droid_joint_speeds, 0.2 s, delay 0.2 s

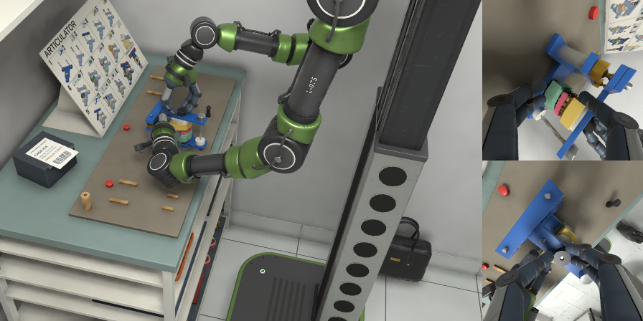R joints -15 -7 107 19 -66 149, 456 -89 994, -2 -2 -100, -73 -69 2, 21, tips 0 -22 145, 12 13 145, -12 19 147. L joints -8 3 59 108 -65 73, 474 -43 929, 13 -81 -58, 43 -48 77, 50, tips 0 34 145, 12 -33 146, -12 -33 146. Torso joints 831. Base. Camera 102 1089 1947, 10 -72 -68, -97 -21 8

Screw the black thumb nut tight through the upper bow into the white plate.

[0.00, 0.00, 0.00, 0.00, 0.00, 0.00, 0.82, 0.000, 0.008, 0.000, 0.000, 0.000, 0.000, 0.000, 0.000, 0.000, 0.00, 0.00, -0.01, 0.00, 0.00, 0.00, 0.61, 0.000, 0.000, 0.000, 0.000, 0.000, 0.000, 0.000, 0.000, 0.000, 0.000, 0.000, 0.000, 0.00]
